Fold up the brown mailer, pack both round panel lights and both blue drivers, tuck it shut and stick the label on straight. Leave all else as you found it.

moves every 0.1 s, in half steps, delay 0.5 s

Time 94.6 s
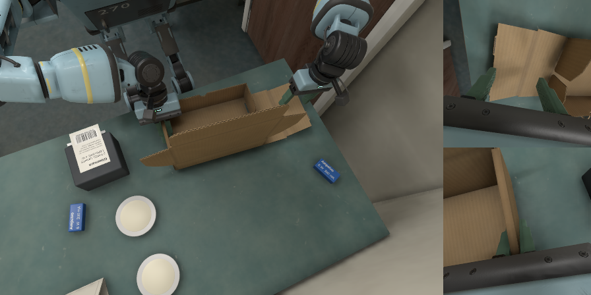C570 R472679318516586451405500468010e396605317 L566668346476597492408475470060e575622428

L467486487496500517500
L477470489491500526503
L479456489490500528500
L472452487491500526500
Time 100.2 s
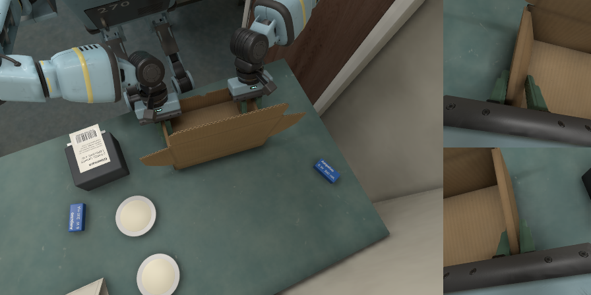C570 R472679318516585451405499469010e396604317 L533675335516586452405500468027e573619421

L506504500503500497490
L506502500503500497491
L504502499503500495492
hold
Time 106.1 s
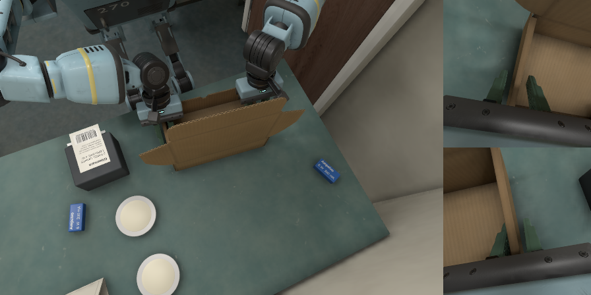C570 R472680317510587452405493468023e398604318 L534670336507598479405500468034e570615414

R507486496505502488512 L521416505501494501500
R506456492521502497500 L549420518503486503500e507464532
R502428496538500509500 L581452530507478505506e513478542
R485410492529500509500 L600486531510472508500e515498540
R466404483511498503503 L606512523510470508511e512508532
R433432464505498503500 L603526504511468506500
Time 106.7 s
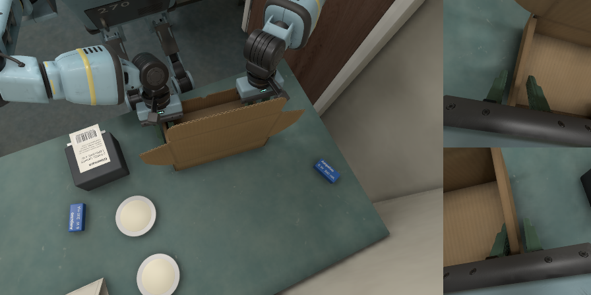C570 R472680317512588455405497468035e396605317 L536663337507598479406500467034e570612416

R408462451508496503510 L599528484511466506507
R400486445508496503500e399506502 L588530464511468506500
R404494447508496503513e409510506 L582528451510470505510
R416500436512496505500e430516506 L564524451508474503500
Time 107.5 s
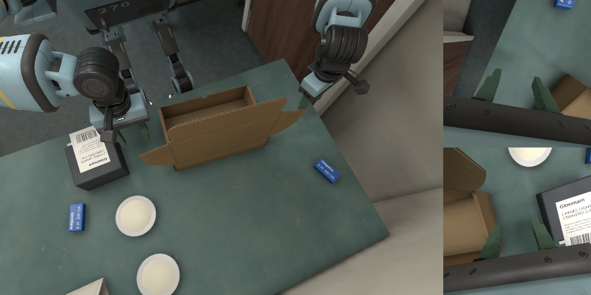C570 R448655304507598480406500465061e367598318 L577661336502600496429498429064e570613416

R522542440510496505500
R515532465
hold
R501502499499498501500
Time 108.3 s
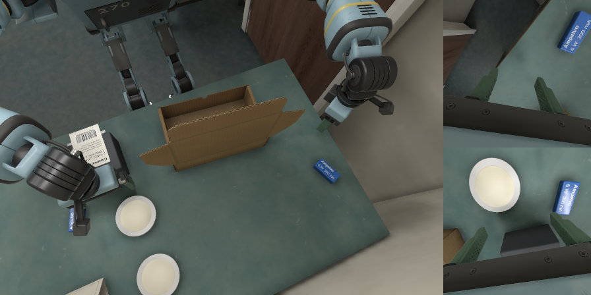C570 R441665275501600500409501459110e375608315 L584665330501600499437500422064e565614406

L499500501
R501502501 L497500503
hold
R500502500
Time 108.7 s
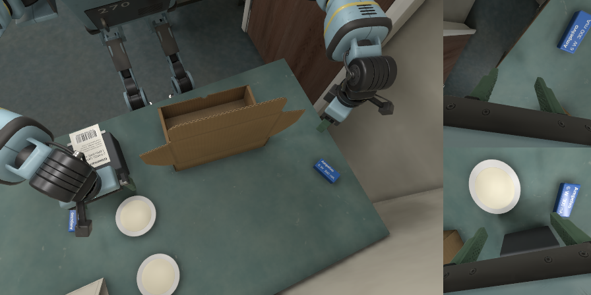C570 R441665275500600499409500458110e375608315 L583664330501600499437500422064e565614406

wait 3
B504505497
B510512493
B516519489
B520525485
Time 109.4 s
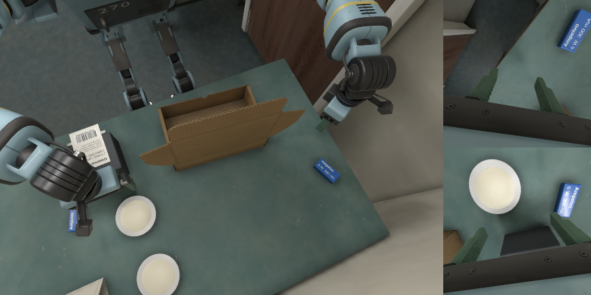C570 R442665275500600499409500458110e375608315 L583664331501600499437500422064e565614407

B524529482
B526531481
B525531482
L500500500 B523529483
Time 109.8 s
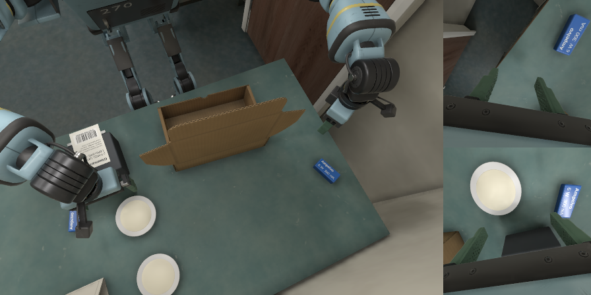C570 R445665273500600499408500460110e378608315 L588664325501600499435500424064e570614402

B520524485
B516518488
B510511493
hold
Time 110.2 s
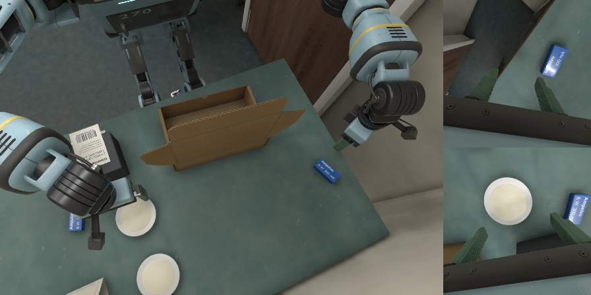C570 R452666267500600499406500466110e388608313 L598665311500600499431500428064e584614390

hold
hold
hold
hold
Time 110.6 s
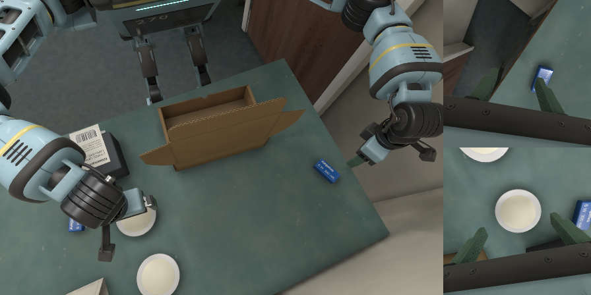C570 R456666264500600499405500469110e394608312 L603665304500600499429500430064e593614381

hold
hold
hold
hold
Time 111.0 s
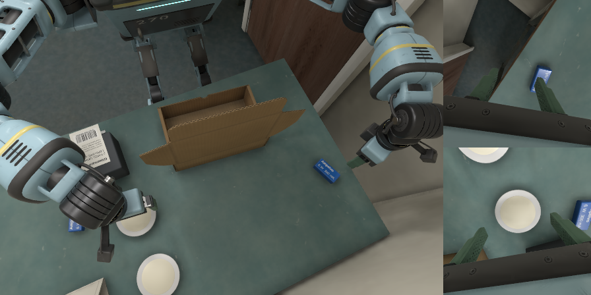C570 R455666264500600499405500469110e394608312 L602664304501600499429500430064e593614382

R499520501 L468512488
R497542503 L436524477501500501500
R496552501 L421530469
R496548501 L428528471
R497538500 L458518484
R499530501
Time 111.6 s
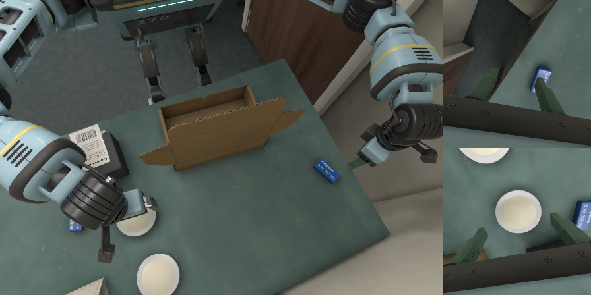C570 R456666264500600499405500469110e394609312 L602664304501600499429500430064e593614381

R501528501
R500526500501500501489
R499516499
hold
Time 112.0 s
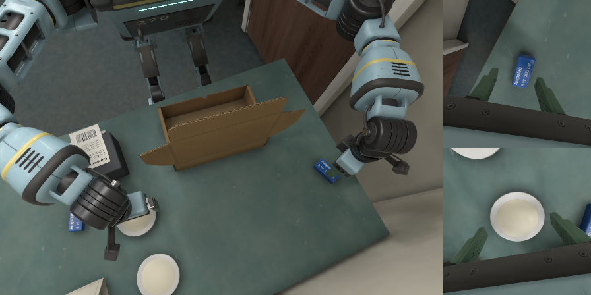C570 R455677265500600499405500468110e393614311 L586671298500600500429500430064e588617375

L500500500
hold
R500502500500500500495
hold
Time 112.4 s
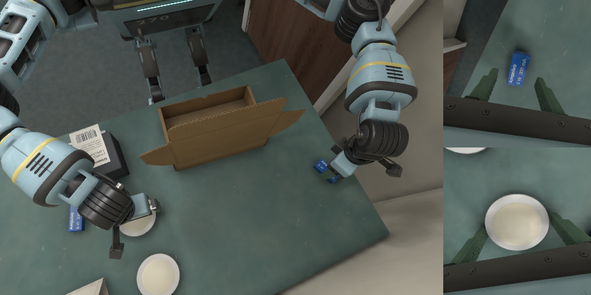C570 R455682265500600500405500468104e393616311 L586671298500600499429500430064e588617375

hold
R499494501
R493454507
R482408516
R466392531e451446520
R451402544501500499500e439448525
R444414558
R448424571
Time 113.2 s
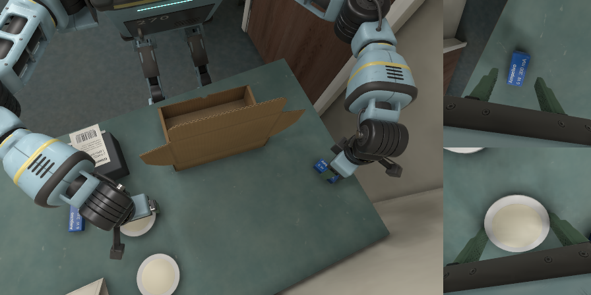C570 R454678265499600500405499468103e392614311 L586671298500600500429500430064e588617375

R458438588
R473450599
R500466608e466480525
R530480608e494478511
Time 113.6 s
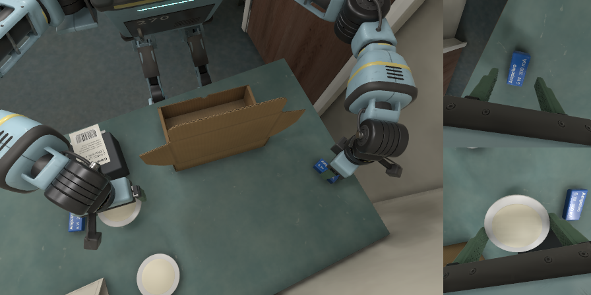C570 R444656274500600499405500469103e379604317 L586671298500600499429500430064e588617375

R560494597e529476493
R583504581e559474479
R598514565e581478470
R608518551e598482468
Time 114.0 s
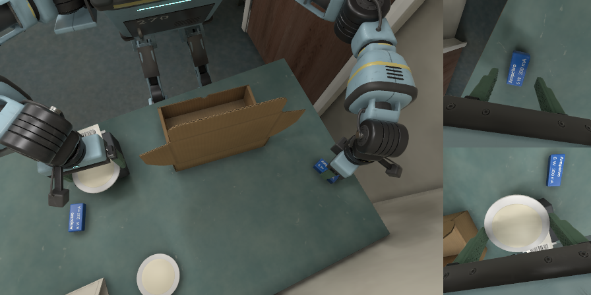C570 R438646292500600499405500469103e367599324 L586671298500600500429500430064e588617375

R610524539e606490472
R609530531e610500476
R609538526e610506482
R605542521e610508490
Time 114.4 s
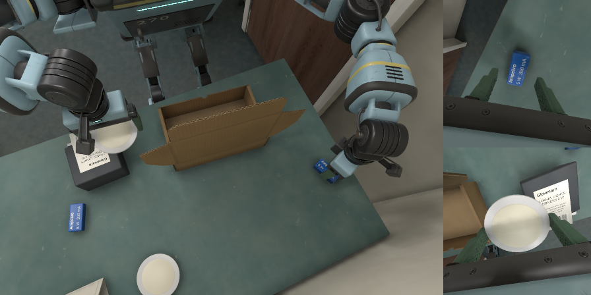C570 R452645312500600499405500469103e378594320 L586671298500600500429500430064e588617375

R584540516
R560532510
R530516503
R508504500
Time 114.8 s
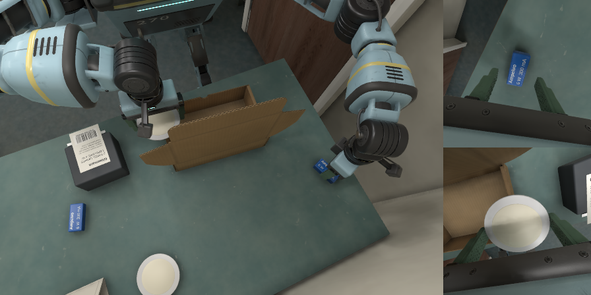C570 R476651320500600500405500469103e402593315 L586671298500600500429500430064e588617375

hold
hold
R500538497 L499518499
R502578496500498500500 L497536497503502500500
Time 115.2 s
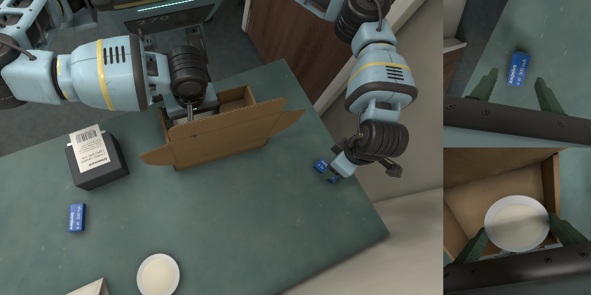C570 R493659323500600500405500468103e416596314 L586671298500600500429500430064e588617375

R502594496 L500540497
R500584497e512538492 L501530499500500500500
R499560501 L499526501
R499532501500500500510 L499522501500500500464
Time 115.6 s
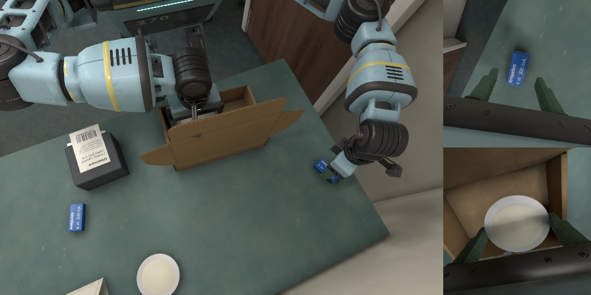C570 R493662323500600500405500469103e416597313 L586672298500600499429500430064e588617375

R500514500 L499516501500500500500
hold
hold
hold
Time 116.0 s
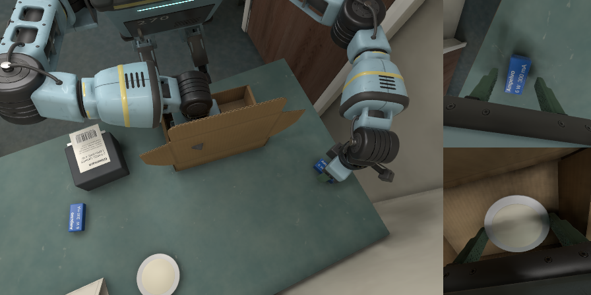C570 R493680323500600500405500468103e419606311 L586679297500600500428500430064e588621374

hold
hold
hold
R500492500
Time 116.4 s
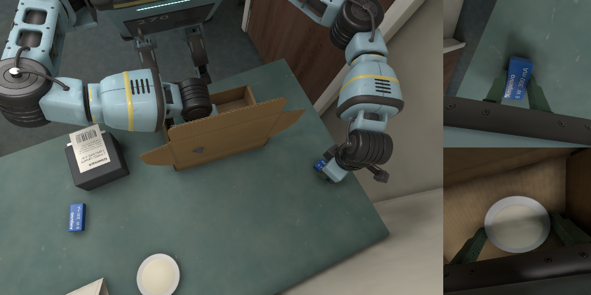C570 R493682323500600500405500468110e419607311 L586682298500600500428500430033e588622374

R499448499
R493404498 L500492503
R469392490497500500500e460440512 L500456518500504500500
R443406481493500498500 L498422540500506500500
R415434474492500497500 L495424572500510500500
R396458465489500497500 L490446600500514500500
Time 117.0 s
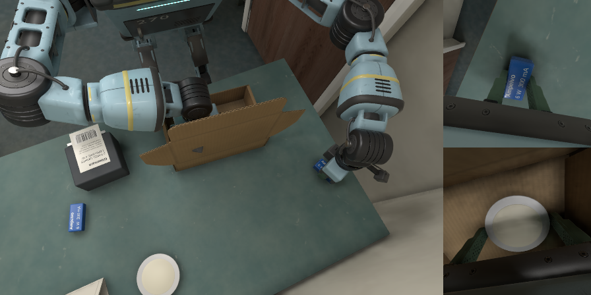C570 R493674322500600500405500468110e418605312 L586681297500600500428500430033e588622374

R390472459489500497500e381494520 L481460611501516501500e554478594
R391474456487500498500e384498529 L467460610501516501500e545480586
R392480449486500496500e386508535 L452460605501516501500e531486574
R399488438485500495500e393518540 L439462597503516500500e524488559
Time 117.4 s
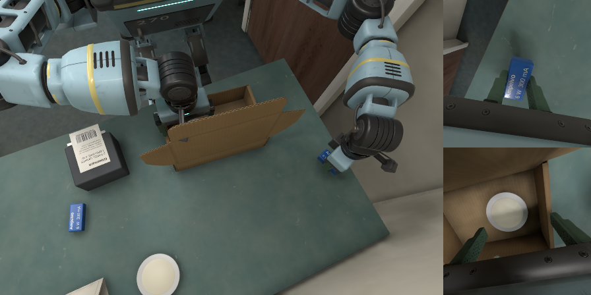C570 R478656317502600495405500468110e403595314 L585667309501600500424500435033e595616383

R411496422482500495500 L425462581503518500500e511486536
R426504408482502495500 L410466565503518503500e501486510
R453516394482502495500 L396474543503518503500e490480480
R484526386482500495500 L387484521501516501500e479476452
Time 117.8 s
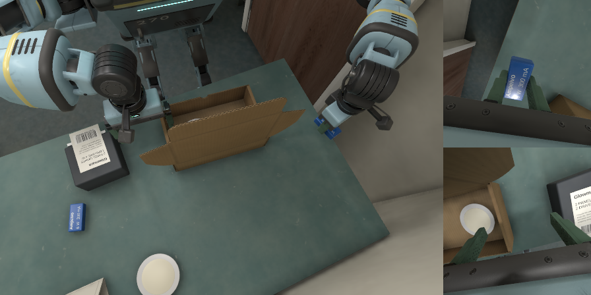C570 R457651308505599486405500468110e377595320 L579660330500600499418500443033e605612403

R513534383483500496500 L383498498501516501500
R536536387486502496500 L383510484501514501500
R554538392486502496500 L385520477501512501500
R564536397488500495500 L389526476500510500500e438492410
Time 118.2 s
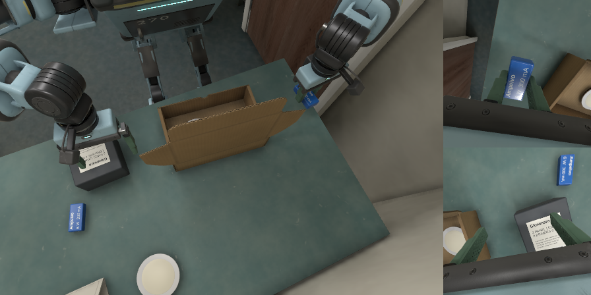C570 R441653286510595471405501468110e362601326 L556652345500600500410500456033e605608406

R570534402489500497500 L410526481500508500500e446492430
R573534405492500497500 L437520489499506501500
R580534409493500498500 L469510495
R581532414493500498500e615528475 L490502498
